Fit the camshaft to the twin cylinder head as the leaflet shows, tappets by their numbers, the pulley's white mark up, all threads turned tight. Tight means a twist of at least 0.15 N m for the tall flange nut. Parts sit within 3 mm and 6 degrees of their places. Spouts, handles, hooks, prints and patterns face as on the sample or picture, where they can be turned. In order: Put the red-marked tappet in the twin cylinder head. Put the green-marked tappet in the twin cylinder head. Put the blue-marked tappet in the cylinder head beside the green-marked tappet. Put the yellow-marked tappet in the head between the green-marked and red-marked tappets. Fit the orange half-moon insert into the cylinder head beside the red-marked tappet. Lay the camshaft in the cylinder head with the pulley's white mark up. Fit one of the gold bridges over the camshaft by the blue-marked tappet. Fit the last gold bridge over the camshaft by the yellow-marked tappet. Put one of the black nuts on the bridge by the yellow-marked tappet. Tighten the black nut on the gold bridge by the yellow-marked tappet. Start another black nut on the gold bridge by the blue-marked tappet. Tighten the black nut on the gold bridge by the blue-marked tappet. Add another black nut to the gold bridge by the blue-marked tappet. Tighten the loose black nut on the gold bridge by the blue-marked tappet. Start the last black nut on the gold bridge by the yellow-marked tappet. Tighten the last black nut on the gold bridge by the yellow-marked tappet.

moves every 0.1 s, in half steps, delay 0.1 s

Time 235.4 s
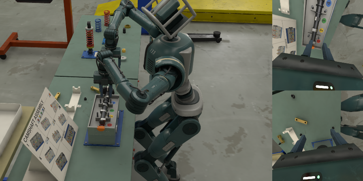C533 R466757709501600500600499495084e485690781 L464745619500600500600500496033e502709556

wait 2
B500500507
B501499522
B501498539
B501498553
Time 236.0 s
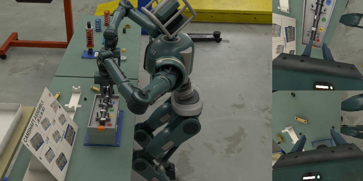C533 R465757707501600500600499498084e482690779 L466745617500600500600500498033e505709555

B502498562
B502497566
B502497564
B502497558
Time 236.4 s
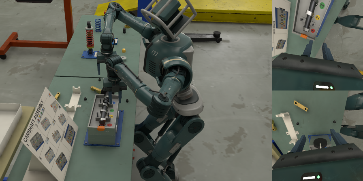C533 R461757692501600501599499516084e465690766 L477745603500600500599500516033e527709549

B502498546
B501499530
B500500513
hold
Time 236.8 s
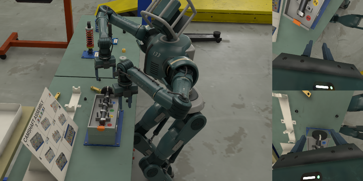C533 R460757680501600501596499529084e453690754 L488745594500600500596500529033e545709548

hold
hold
hold
hold
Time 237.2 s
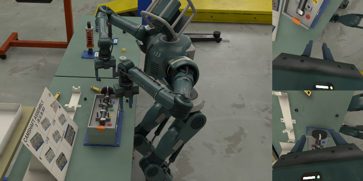C533 R460757680501600501595499530084e453690753 L489745594500600500595500530033e546709548

R495504514500506500500
R485508529500516500506
R474520553500528500500
R467532573500538500500
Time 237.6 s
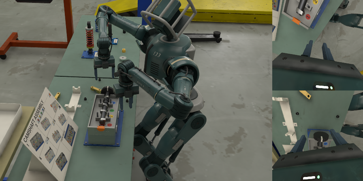C533 R458759684500600500598499522088e454691756 L489745594500600500595500530033e546709548

R462544582500546500500
R461552581500548500500e528530569
R463558578502548501500
R464562576502548501500
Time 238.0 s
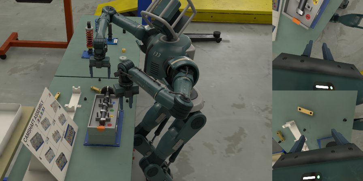C533 R450768700501600500599499489090e459697772 L489745594500600500595500530033e546709548

R467570573500548500500
R470572563500546500500
R478574549502544501500
R484570533502536501500
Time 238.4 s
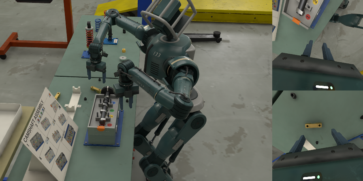C533 R443783715501600500589499455090e464706783 L489745594500600500595500530033e546709548

R491556518500522500500e499518502
R496536505500508500500e493506492
R500520500
R501510498
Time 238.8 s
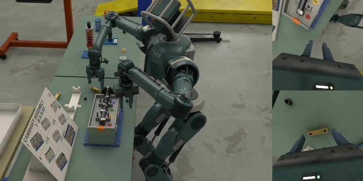C533 R441794718501600500582499443090e464710784 L489745594500600500595500530033e546709548

hold
hold
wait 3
R498512499
R497526498500502500500
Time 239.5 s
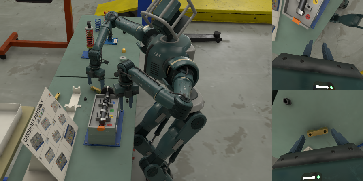C533 R442795718501600500582500443090e464710783 L489745594500600500595500530033e546709548

R497532500
R500526500
R502516501
hold
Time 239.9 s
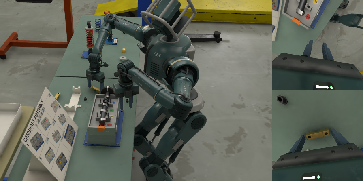C533 R441800717501600500582499442090e462712782 L489745594500600500595500530033e546709548

hold
R500500500500500500480
hold
hold
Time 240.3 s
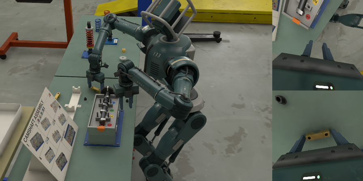C533 R441801718501600500582500442084e462713781 L489745594500600500595500530033e546709548

hold
hold
hold
R500500500500500500493
R500500500500500500504
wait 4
R500484500
R500464497500498500500
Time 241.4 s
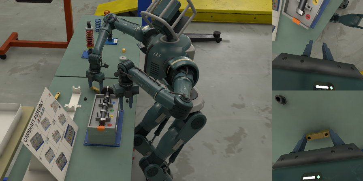C533 R441801718501600500582500442075e462713781 L489745594500600500595500530033e546709548

R500434493500492500500
R504412485500486500500
R508402473500484500500
R512404459500484500500
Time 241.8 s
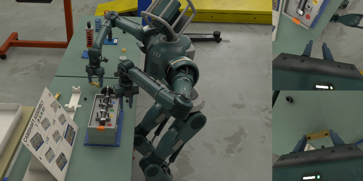C533 R441788716500600500585500447075e464709783 L489745594500600500595500530033e546709548

R515412444500482500500
R518420433501482498500
R521430423501482498500
R523438414498484499500e469456431
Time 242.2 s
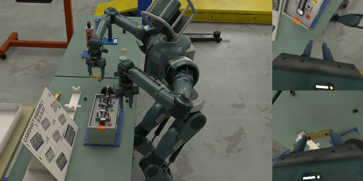C533 R445769705500600501591500458075e461701777 L489745594500600500595500530033e546709548

R525448411498484499500e472460425
R526454407499482502500e473464417
R527466402500482500500e475472411
R527472399498482499500e480476404
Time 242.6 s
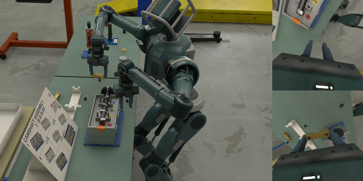C533 R450757686500600501596500470075e455692761 L489745594500600500595500530033e546709548

R529480399498484499500
R529488396499484502500
R529500396499482502500
R528512401500482500500
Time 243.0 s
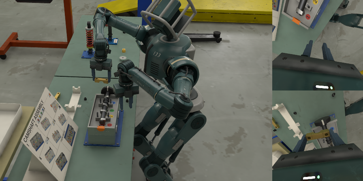C533 R456753665500600501598500483075e451688739 L489745594500600500595500530033e546709548

R523526417500484500500
R517540438498488499500
R509542469497492500500
R503536490
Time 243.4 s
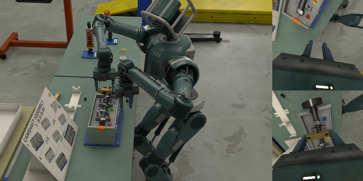C533 R462758647501600501600499494075e451692720 L489745594500600500595500530033e546709548

R500522500
R499512502
hold
hold
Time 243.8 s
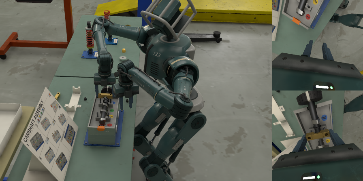C533 R462763646500600500600500496075e451694719 L489745594500600500595500530033e546709548

R500500500
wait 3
R501504498
R501508498
R501510498e502498494
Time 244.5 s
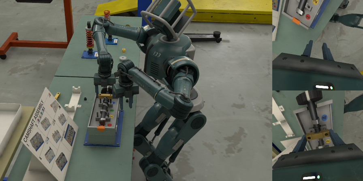C533 R462764645500600500600500496075e451694718 L489745594500600500595500530033e546709548

R500512500
R500510500
R500512500
R500512500
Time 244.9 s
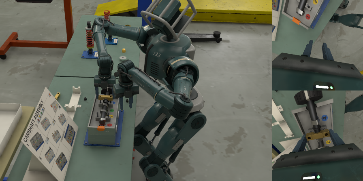C533 R462766645500600500600500496075e451695718 L489745594500600500595500530033e546709548

R500512500
R500510500
R500510500
R500510500
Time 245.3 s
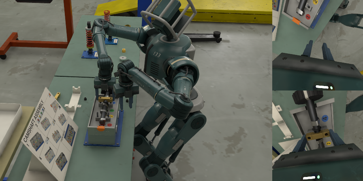C533 R462769645500600500600500496075e450696717 L489745594500600500595500530033e546709548

R500510500
R500510500
R500510500
R500510500
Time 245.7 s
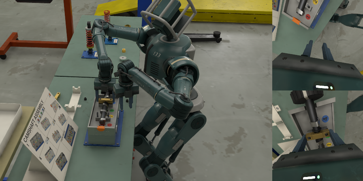C533 R462771645500600500600500496075e450697717 L489745594500600500595500530033e546709548

R500508500
hold
hold
R499504502503500500510
R499504502501500498508
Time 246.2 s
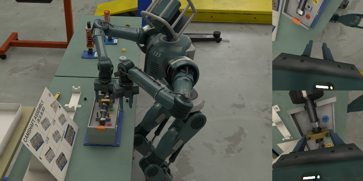C533 R462772645500600500600500496075e450698717 L489745594500600500595500530033e546709548

R502504501500500500500
hold
hold
hold
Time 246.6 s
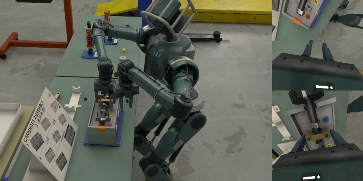C533 R462773645500600501600500496083e450698717 L489745594500600500595500530033e546709548

R498484499 L504492491500486500500
R498466499 L513484480500470500500
R497448500500498500500 L522476464500450500500
R492442507500492500507 L529474452500436500500
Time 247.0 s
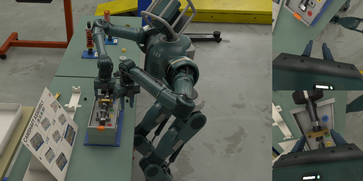C533 R462768645500600501600500496083e450696717 L491742591500600500590500544033e548709548

R469454521500482500500 L535474444500428500500
R444472537500470500500 L538480441500424500500
R424490550500462500500 L537486438500424500500
R415504556500458500500 L537492438498426499500
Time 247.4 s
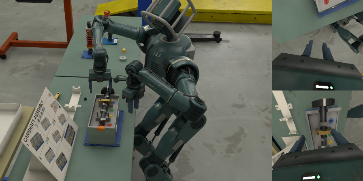C533 R453759651500600501599500513090e450694724 L498737579499600500554500584033e560711547

R409516559500456500500 L539500436498424499500
R411522560500458500500 L536506440500426500500
R412524559502458501500 L536514440500426500500
R413526557502456501500e497520533 L535520441500426497500
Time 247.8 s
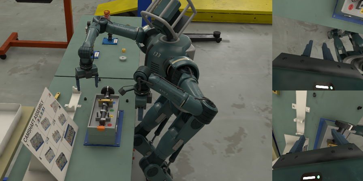C533 R434763663501600500590499543090e448699736 L506738565499600499501501600033e572714548

R412530559500454500500 L531530446500426497500
R412534559500456500500 L527536455500432500500
R415536558500456500500 L520530467499450502500
R419536554500456500500 L512520481500470500500
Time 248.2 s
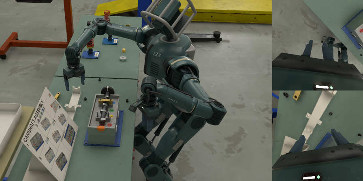C533 R415769675501600500572499570090e447705742 L513744554500600499451501587033e582718551

R417540555500456503500 L503510492500486500500
R419544554500456503500
R421548553500456500500 L500500500
R424554550500456500500
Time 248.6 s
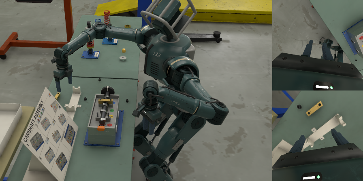C533 R398778687501600500546500589090e446712744 L514746553500600499443501582033e584718552

R436558544502460501500
R450560532500464503500
R471552518499476502500
R489540504500488500500
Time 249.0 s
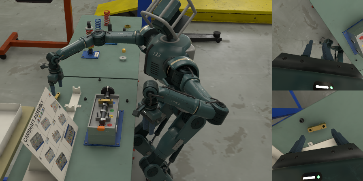C533 R385790695501600500520500598090e445721738 L514746553500600499443501582033e585718552

R500524500
R501512498
hold
hold
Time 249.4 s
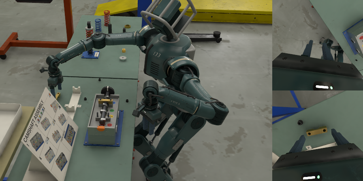C533 R385795695501600500517500599090e446724736 L514746553500600499443501582033e584718551

hold
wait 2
R497512498499500502500
R495526496
R498530496
